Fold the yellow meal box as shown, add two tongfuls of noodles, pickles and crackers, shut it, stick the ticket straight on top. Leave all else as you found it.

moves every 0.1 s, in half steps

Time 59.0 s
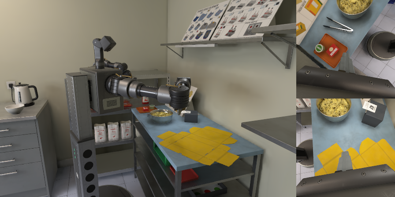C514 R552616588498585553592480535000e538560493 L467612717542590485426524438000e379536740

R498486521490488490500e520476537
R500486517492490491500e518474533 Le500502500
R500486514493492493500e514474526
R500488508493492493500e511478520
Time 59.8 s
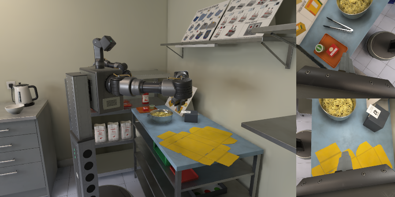C514 R552612594501589545585476546000e543552503 L467612717542590485426524438000e379536740

hold
hold
B500500499
B500500495
B499500489
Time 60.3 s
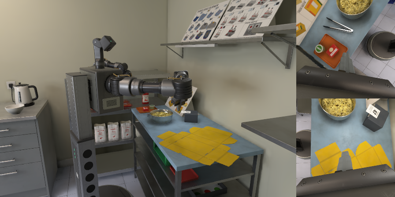C514 R552612592502589545586476546000e543552502 L468612717541590484425524438000e380536740

B499500483
B498500477
R500500497 B498500471
L501500499 B497500465
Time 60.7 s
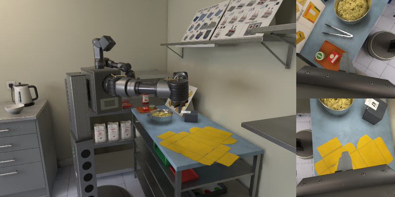C514 R551612581505589544589476539000e537552493 L477612711540590482421524444000e389536741

L501500499 B497500460
R499500499 L501500499 B497500454
B496500449
R500500497 B496500444
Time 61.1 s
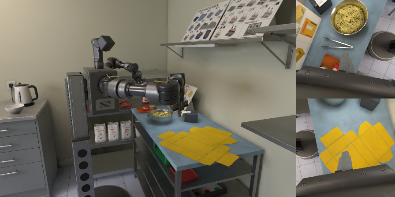C514 R549612563510589544593476529000e522552475 L490612701538590477415524453000e409536741

B495500440
B495500436
B495500431
B495500427
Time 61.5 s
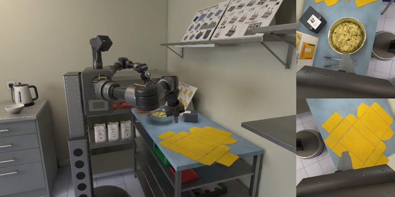C514 R541612536518589541596476511000e498552455 L509612682533590470408524470000e436536737

L501500499 B494500424
R499500499 B494500421
B494500418
L499498499 B494501415
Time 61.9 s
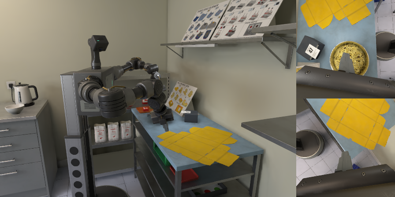C514 R524612504527589536596476489000e464552435 L527612655525590464403524492000e468536724

B494501415
B494501414
B493501412
B493501412
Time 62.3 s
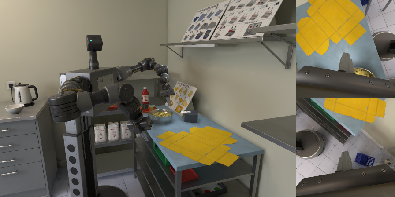C514 R498612476535589528590476465000e422552424 L538612620515590458404524517000e499536702

B493501412
B494501412
B494501413
B493501412
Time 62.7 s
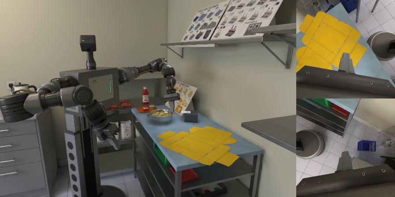C514 R460612452541589517576476440000e378552424 L540612579502590456413524544000e524536673

B493501416
B494501417
B494501419
B494501421
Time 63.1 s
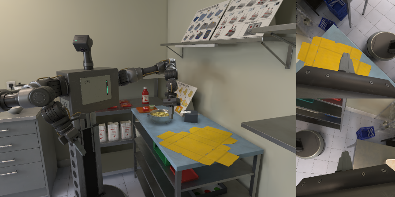C514 R424612442544589506560476424000e337552434 L532612545492590457426524563000e540536640

B495501425
B495501430
B495501433
B496501438
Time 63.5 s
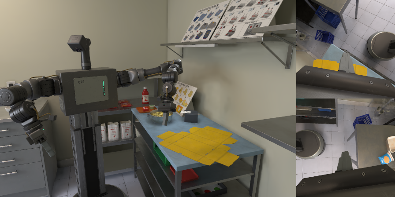C514 R392612440545589497543476413000e305552451 L520612519483590459441524577000e547536609

L500500503 B496501442
B496501445
L501500501 B497500451
B497500457
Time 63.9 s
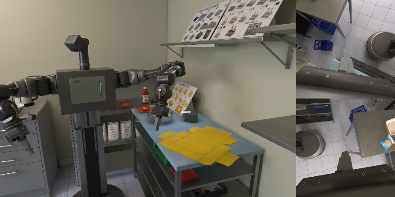C514 R369612443544589490529476407000e283552467 L507612501477590462453524585000e547536585

R503500500 B497500462
B498500467
L501500501 B499500474
B499500479
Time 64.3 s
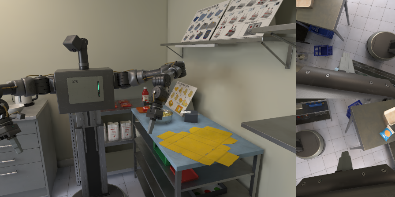C514 R356612446543589486520476405000e272552479 L498612492474590464461524589000e546536571

R501500499 B499500484
R503498500 L503500503 B499500491
B501500497
B507500500
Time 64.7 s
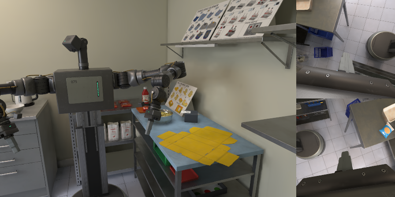C514 R353612447542589485518476405000e269552483 L496612490473590465463524590000e545536566

B518500500
B530500499
B541500498
B549500498
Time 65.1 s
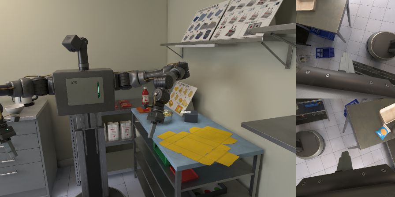C514 R357612434542589485519475405000e272552472 L501612477473590465463524590000e549536556

B558500498
L500500500 B564500499
B567500500
B569500500
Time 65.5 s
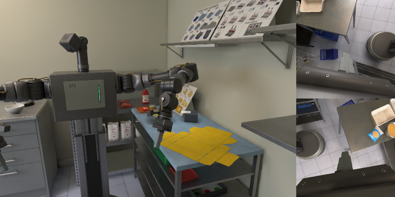C514 R364612411542589485518476405000e280552447 L507612455473590465463524590000e556536532

B569500500
B566500500
B561500500
B555500500
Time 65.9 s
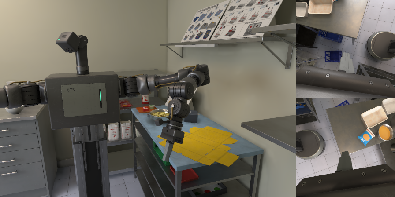C514 R373612381542590486518476405000e288552420 L516612425473590465463524590000e564536505

B546500501
R499498504 B537500501
B525500500
R499498504500500500500 B514500500
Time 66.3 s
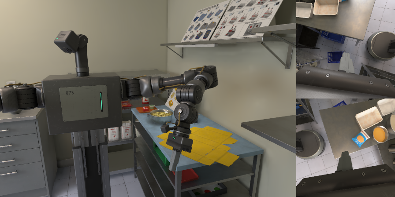C514 R377613368542590486518476405000e293552405 L521613411473590465463523590000e569536489

B504500502
R499496507 B500500507
B500500515
B502500523
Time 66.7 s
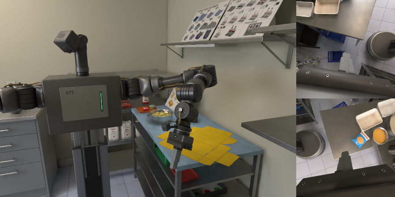C514 R380612368543589487521476405000e295552402 L523612414474590464461524589000e570536491

B502500529
L504502499 B503500534
B504500541
R500498503 B504500547
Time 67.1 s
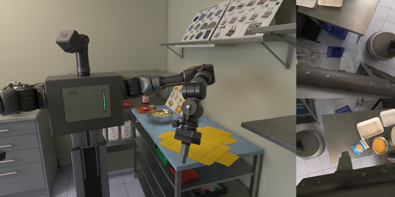C514 R397612363544590491531476408000e307552389 L533612425478590462452524584000e571536505

B504500552
R503500500 B505500558
L501500501 B506500563
B506500568
